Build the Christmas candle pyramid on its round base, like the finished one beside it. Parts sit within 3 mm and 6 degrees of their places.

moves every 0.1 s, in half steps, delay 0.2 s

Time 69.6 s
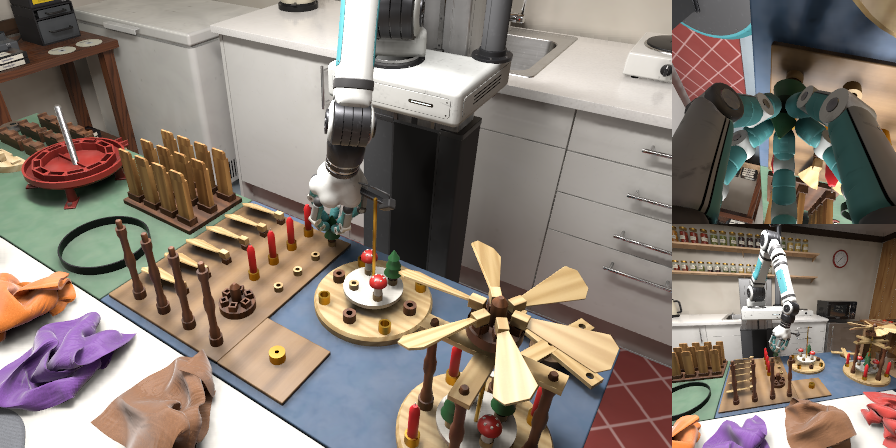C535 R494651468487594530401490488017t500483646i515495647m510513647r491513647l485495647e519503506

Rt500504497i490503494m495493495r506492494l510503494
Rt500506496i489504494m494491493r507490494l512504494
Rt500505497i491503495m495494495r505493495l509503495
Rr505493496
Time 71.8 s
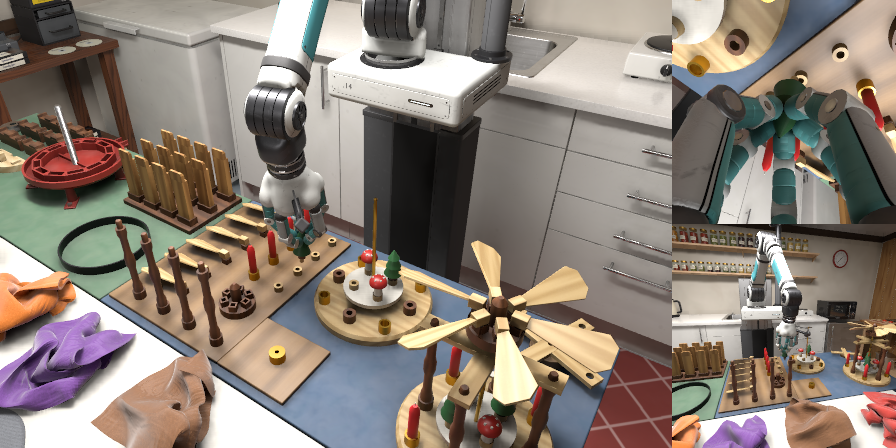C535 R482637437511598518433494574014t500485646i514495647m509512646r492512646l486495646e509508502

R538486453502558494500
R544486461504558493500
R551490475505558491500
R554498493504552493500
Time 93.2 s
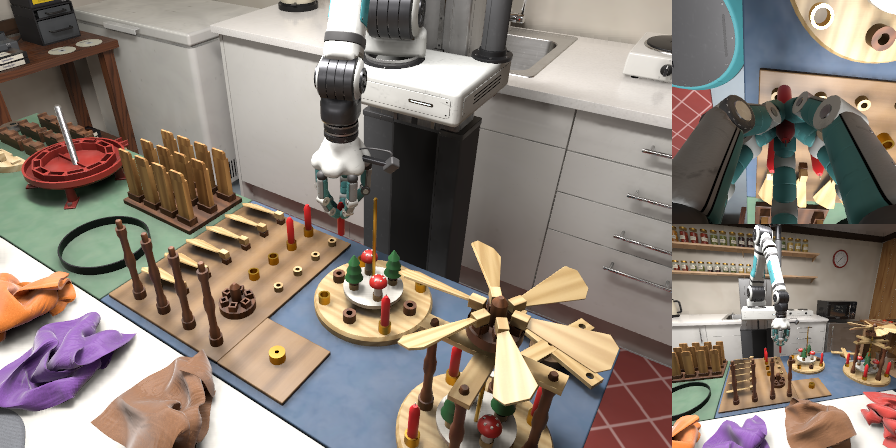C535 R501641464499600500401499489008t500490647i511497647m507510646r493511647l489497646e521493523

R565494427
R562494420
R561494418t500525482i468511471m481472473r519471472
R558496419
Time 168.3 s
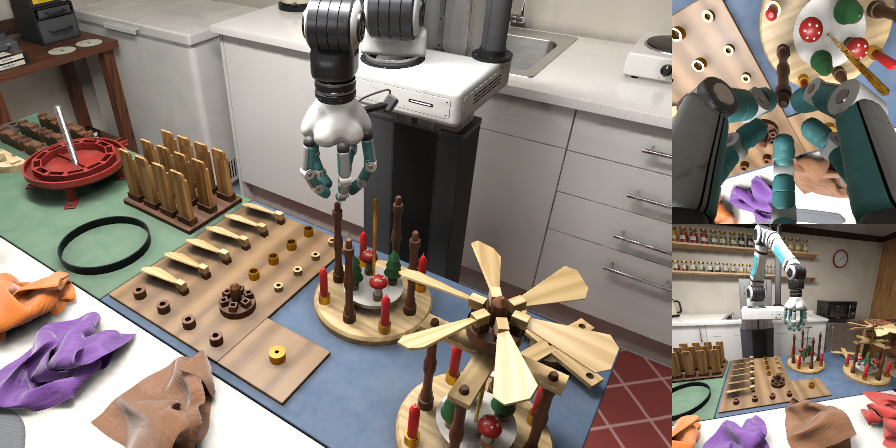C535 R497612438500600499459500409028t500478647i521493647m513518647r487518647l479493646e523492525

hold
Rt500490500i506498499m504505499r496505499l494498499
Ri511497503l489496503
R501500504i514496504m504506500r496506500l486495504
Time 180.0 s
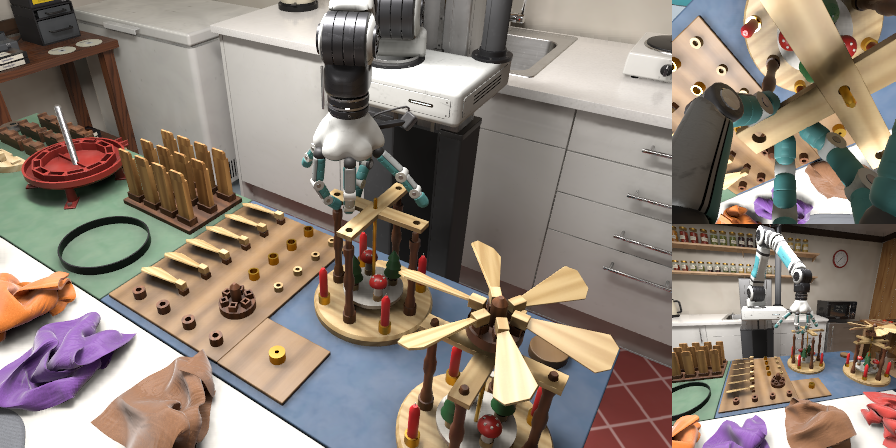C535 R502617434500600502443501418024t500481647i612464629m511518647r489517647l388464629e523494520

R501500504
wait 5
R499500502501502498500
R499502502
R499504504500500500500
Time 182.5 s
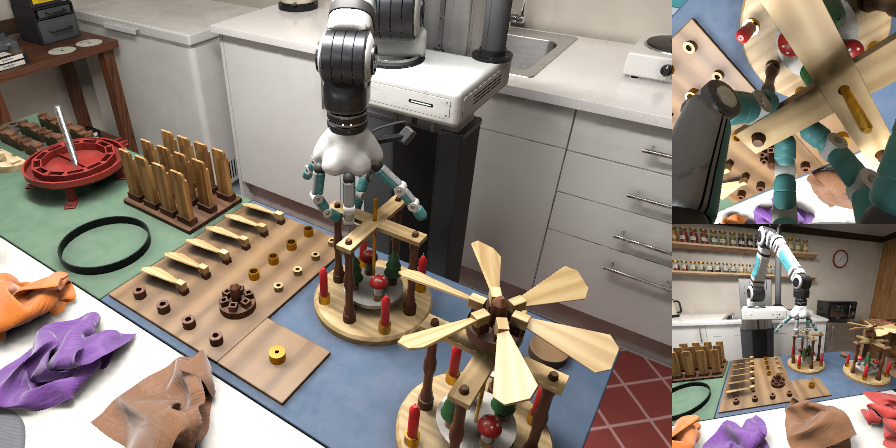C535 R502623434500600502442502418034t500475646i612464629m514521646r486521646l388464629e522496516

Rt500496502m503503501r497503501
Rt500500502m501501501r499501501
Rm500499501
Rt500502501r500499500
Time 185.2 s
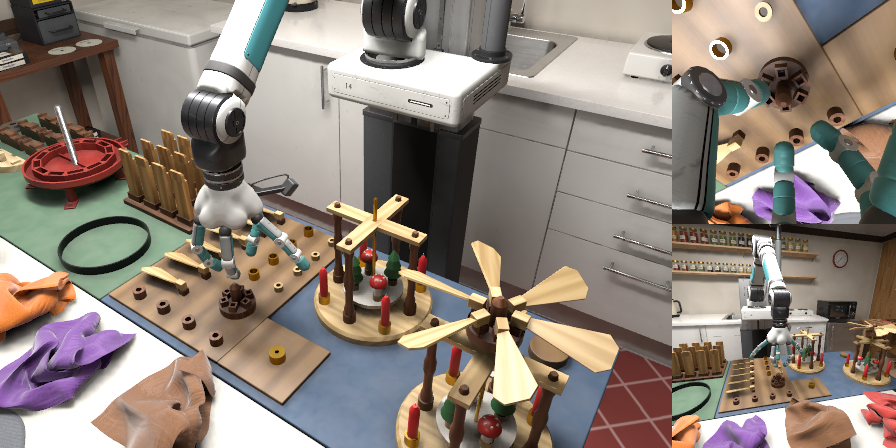C535 R453643425501600501441501419045t500470647i612464629m518525647r482525647l388464629e497517499

hold
hold
hold
R501512502
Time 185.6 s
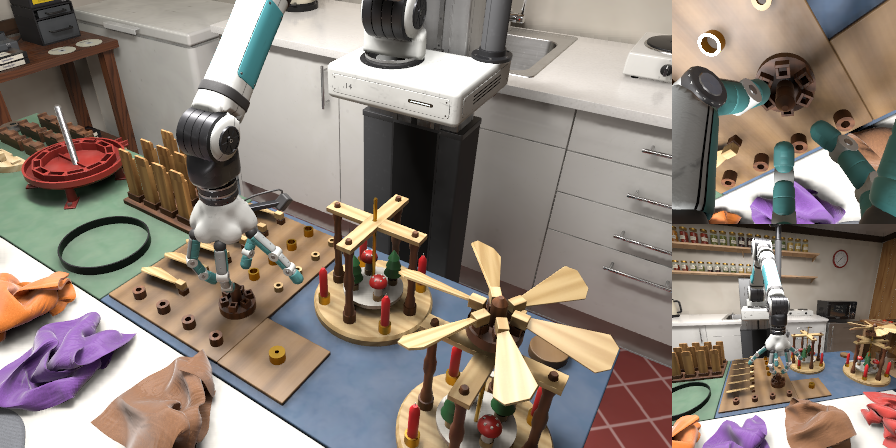C535 R452646425500600500441500419045t500470647i612464629m518525647r482525647l388464629e496518498

R501526502
R499534502
R499532502
R501524504
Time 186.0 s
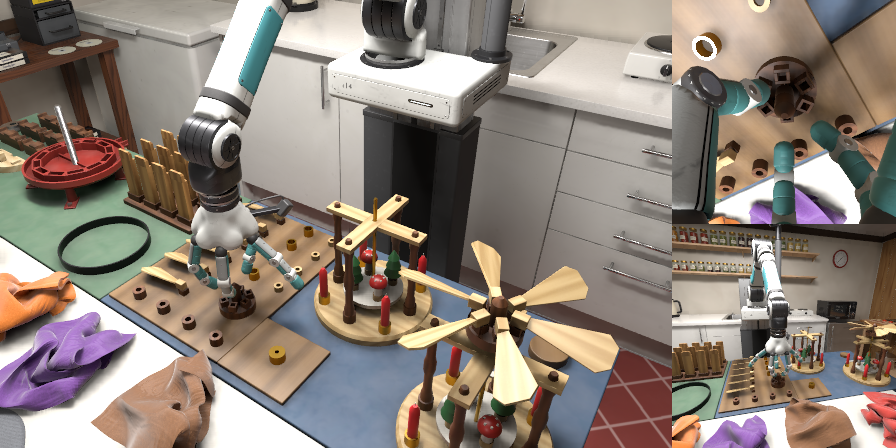C535 R452651424500600500441500419045t500470647i612464629m518525647r482525647l388464629e495521497

R501516504
hold
R501502504
hold
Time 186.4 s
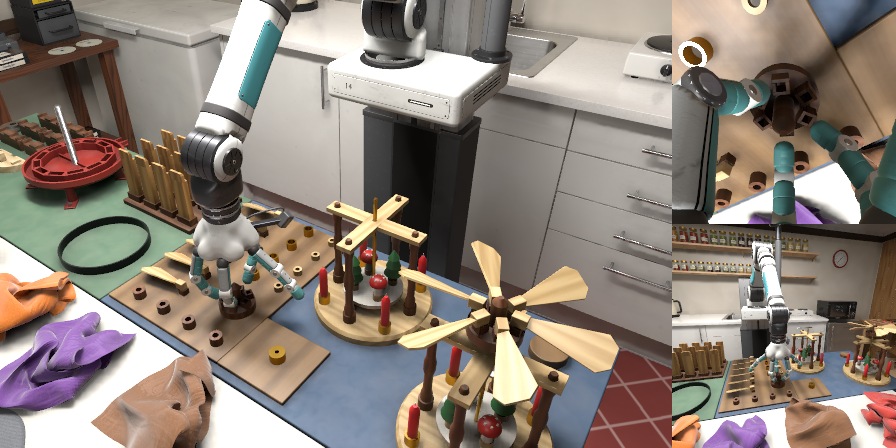C535 R452655424500600500441500419045t500470647i612464629m518525647r482525647l388464629e495523495

hold
Rt500510500m495493501r505493501
Rt500511503
Rt500512501m495493501r505493501
Rt500511499m494492499r505493500
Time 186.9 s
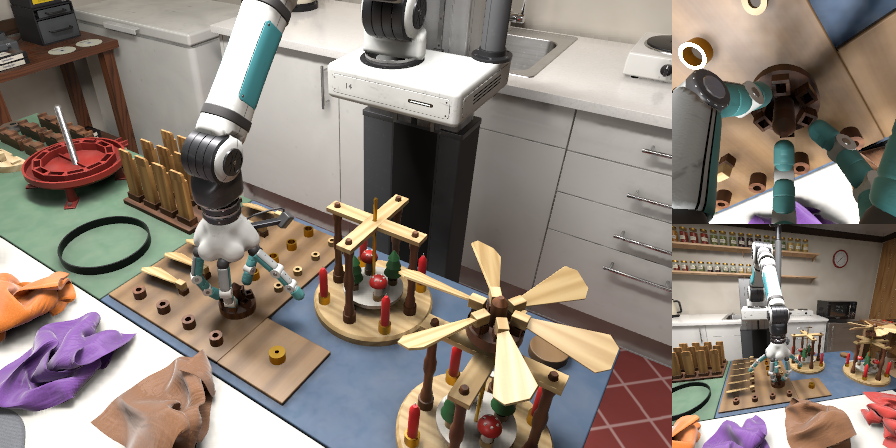C535 R452655424500600500441500419033t500477648i612464629m515521648r485521648l388464629e495523495

Rm495493499r505492499
hold
Rm497496499
Rt500504499m496494497r504495498
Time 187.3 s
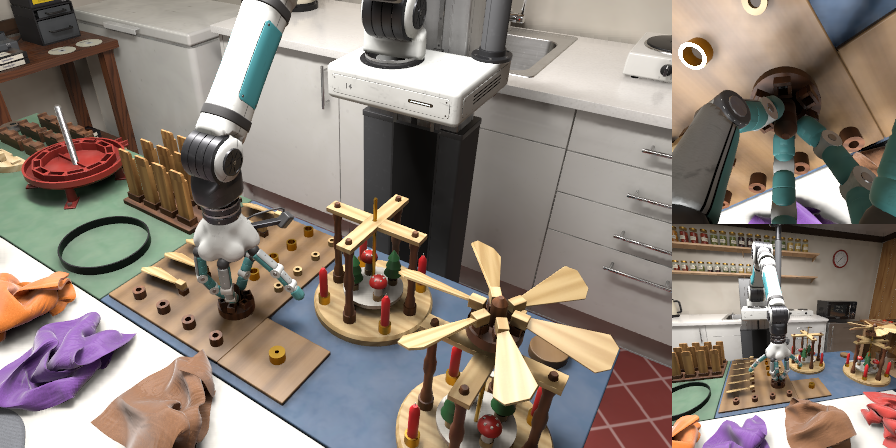C535 R452655424500600500441500419016t500486647i612464629m510514648r489514648l388464629e495523495

Rt500505498m495493496r506494496
Rt500507497m495492495r508493495
Rt500508495m494491493r509492493
Rt500510494m493491493
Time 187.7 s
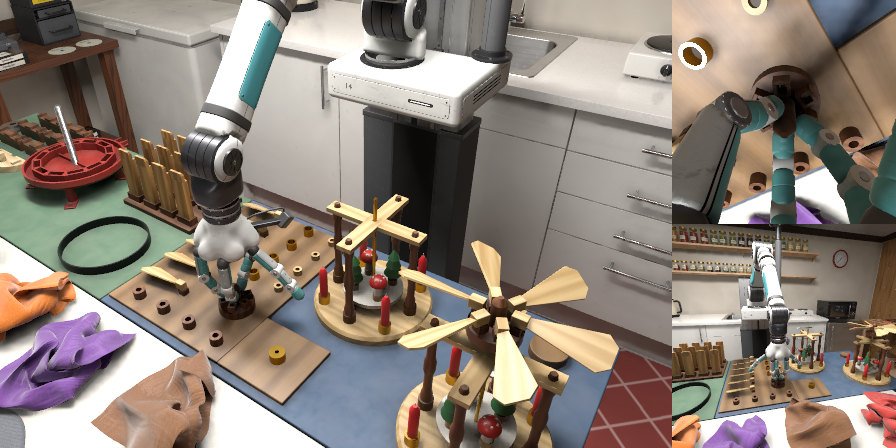C535 R452655424500600500441500419014t500486648i612464629m510512648r491512648l388464629e495523495

Rt500511493m492492493r509492493
R501492502
R501482502
R501464504
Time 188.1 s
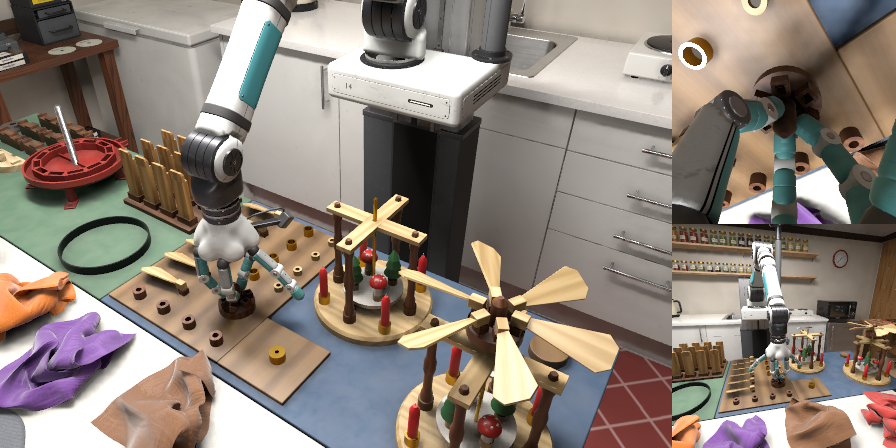C535 R453654424500600500441500419013t500487647i612464629m510512646r492513647l388464629e495523495

R499446504
R501428502
R507416504
R526414505
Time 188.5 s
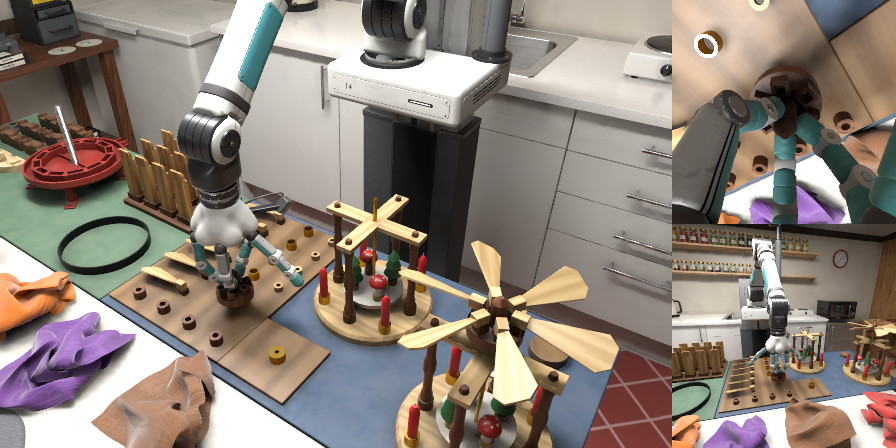C535 R453643424500600500441500419013t500487647i612464629m510512646r492513647l388464629e497517499

R544420506
R563428505
R575434507
R581436507
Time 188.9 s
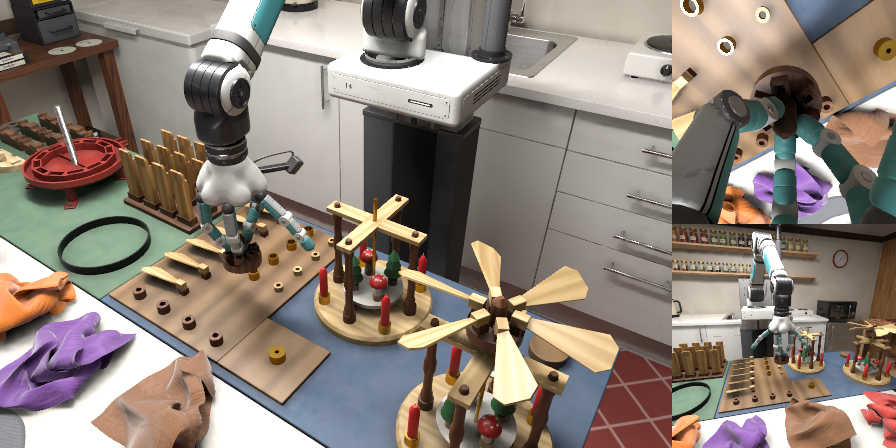C535 R459628425500600500441500419013t500487647i612464629m510512646r492513647l388464629e502509505

R581436507
R581438509
R581438509
R581440507
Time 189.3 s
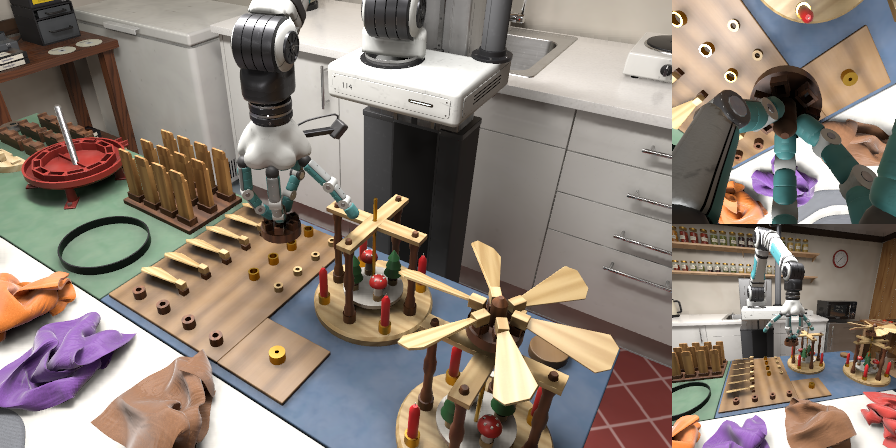C535 R479612426500600500441500419013t500487647i612464629m510512646r492513647l388464629e515498514

R585444508
R590452507
R591464507
R581482509
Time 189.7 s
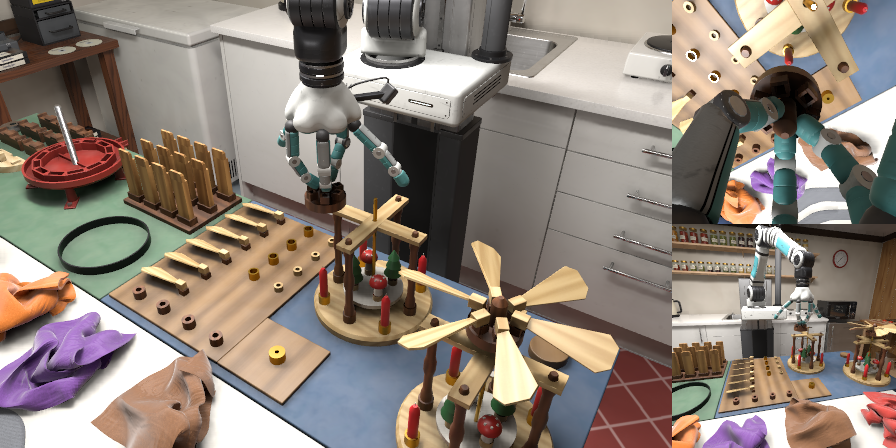C535 R498600427500600500441500419013t500487647i612464629m510512646r492513647l388464629e523493522

R562496507
R536510504
R515516504
R505512505
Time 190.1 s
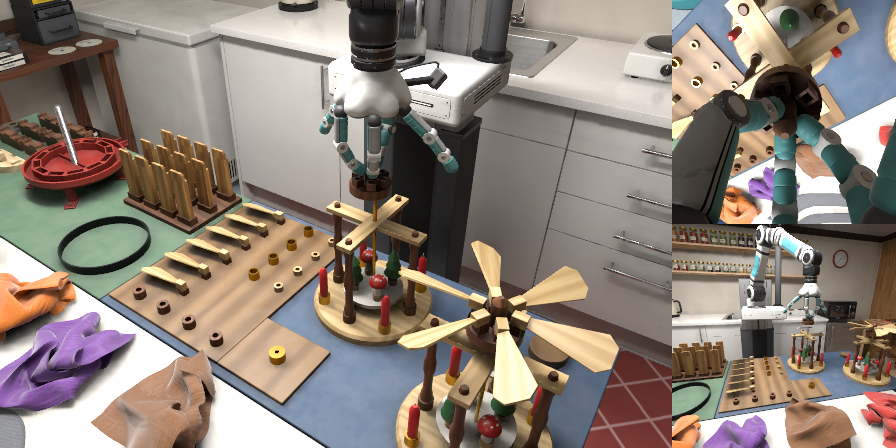C535 R511599427500600500442500419013t500487647i612464629m510512646r492513647l388464629e527492524

hold
hold
hold
hold
hold
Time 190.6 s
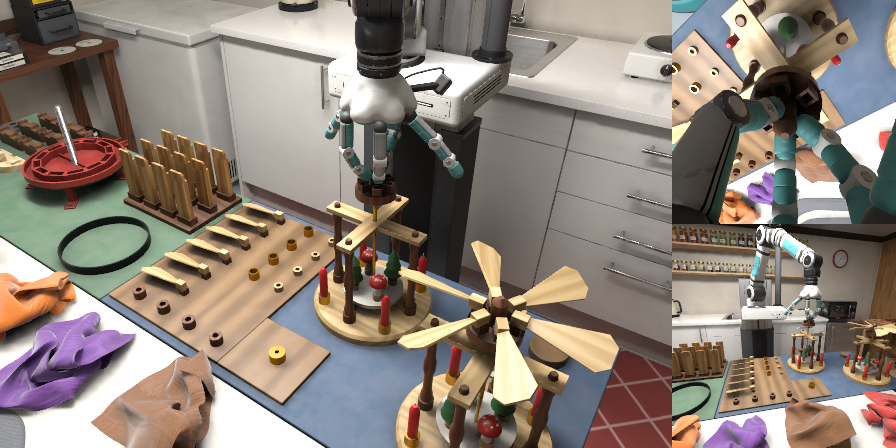C535 R512600427500600500441500419013t500487647i612464629m510512646r492513647l388464629e527492524

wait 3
R501500504500502500500
R501502504502508501500
R501502504502510501500
R501502502502510501500
R501502504502508499500
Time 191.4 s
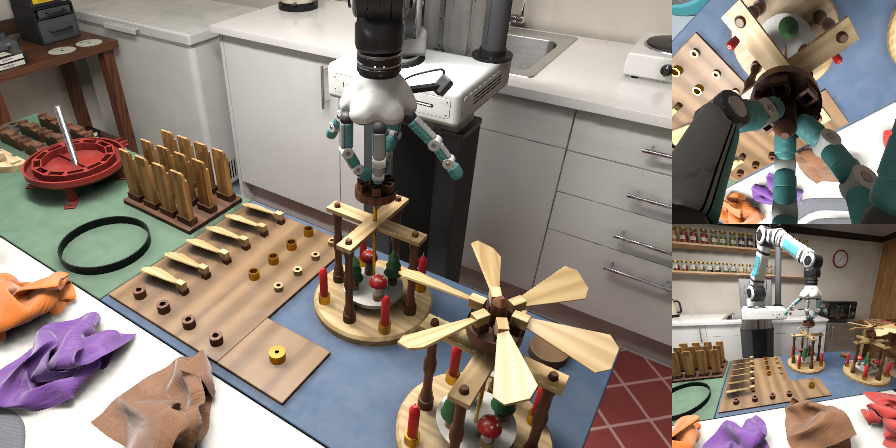C535 R512601427500600501438501422013t500487647i612464629m510512646r492513647l388464629e527492523

R501502504502506499500
hold
R501504504
R501506504
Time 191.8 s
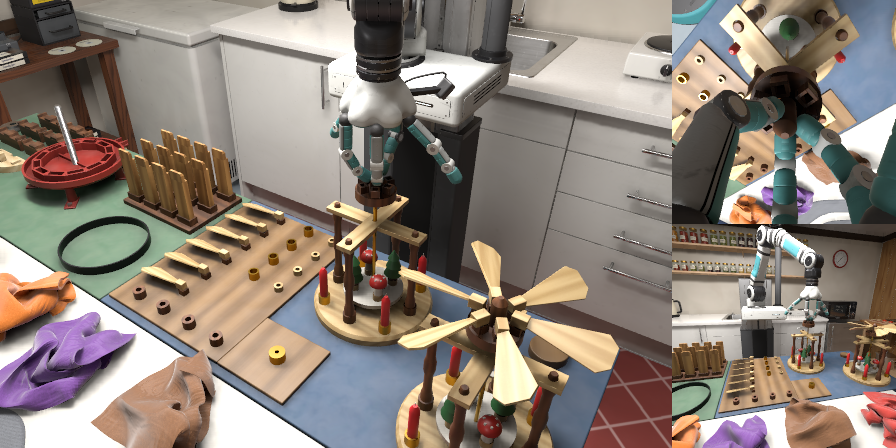C535 R512601427501600503434503425013t500487647i612464629m510512646r492513647l388464629e527492522

R501506504
R501506504
R501506504
R501506504
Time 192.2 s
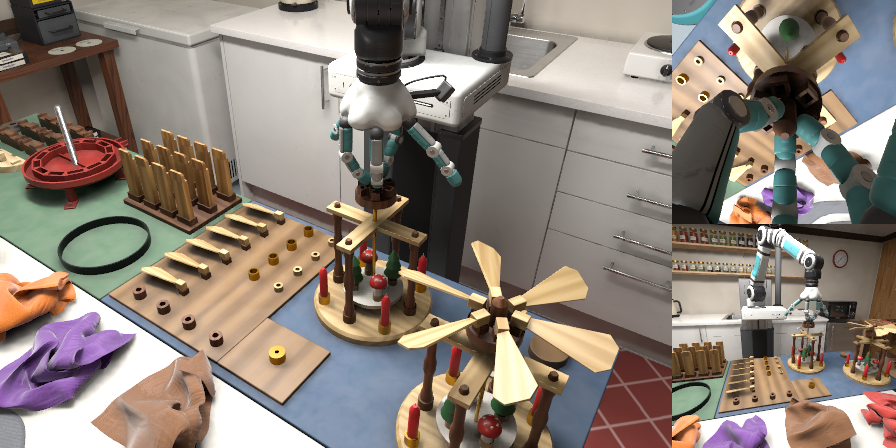C535 R512602427501600503434503425013t500487647i612464629m510512646r492513647l388464629e527493521

R501508504
R501510504
R499512504
R499508504
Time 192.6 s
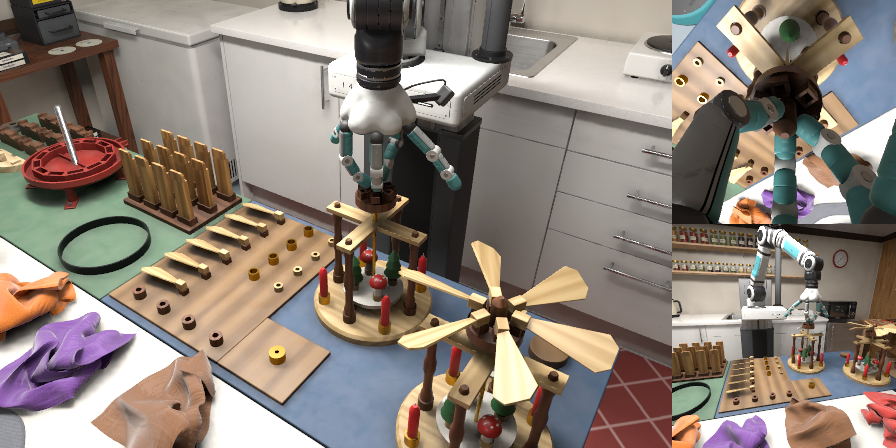C535 R512604428501600503434503425013t500487647i612464629m510512646r492513647l388464629e527493521

hold
R501500504
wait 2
Rt500489498m505507500r495507500l504501503
Rt500485501l515505511
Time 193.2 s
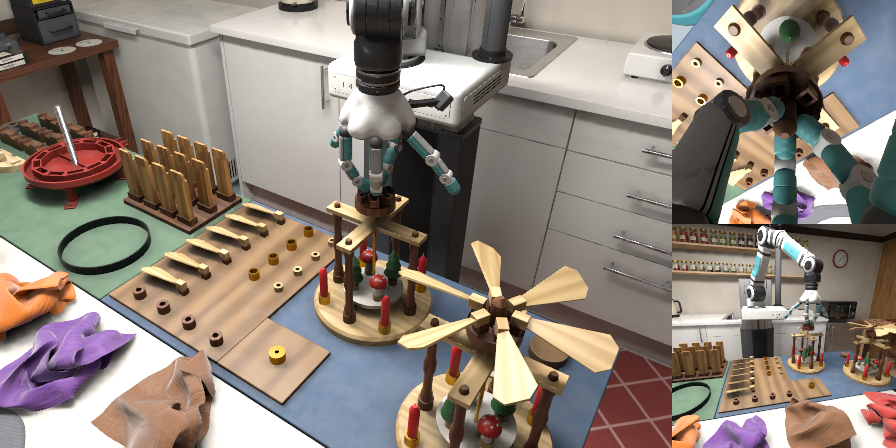C535 R512605428501600503434503425013t500487647i612464629m510512646r492513647l388464629e527493520

Rt500469508m505507500r489516507l517506512
Rt500469506r488515506l517506511
Rt500469503m500501501r488515505l518506509
Rt500468499m498500501r487516503l518506508
